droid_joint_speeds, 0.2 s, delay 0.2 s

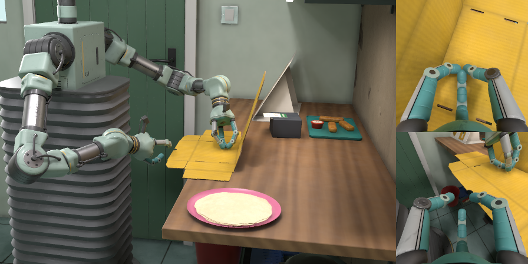R joints 8 45 -46 127 -134 29 -86, 364 -31 13, 41 86 -31, 72 -51 -47, 35, tips 0 -25 146, 22 12 146, -22 13 147. L joints 55 29 -59 89 -129 76 -104, 576 46 13, 22 -57 -79, -67 -68 30, 0, tips 0 11 145, 10 -5 144, 0 0 138. Torso joints 344. Base. Camera 807 -1656 558, -18 94 -28, 98 20 2

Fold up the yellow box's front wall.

[0.16, -0.03, -0.05, -0.11, 0.12, 0.02, -0.04, 0.75, 0.000, 0.000, 0.000, 0.000, 0.000, 0.000, 0.000, 0.000, 0.000, 0.00, 0.00, 0.00, 0.00, 0.00, 0.00, 0.00, 0.94, 0.000, 0.000, 0.000, 0.000, 0.000, 0.000, 0.000, 0.000, 0.000, 0.000, 0.000, 0.000, 0.00]
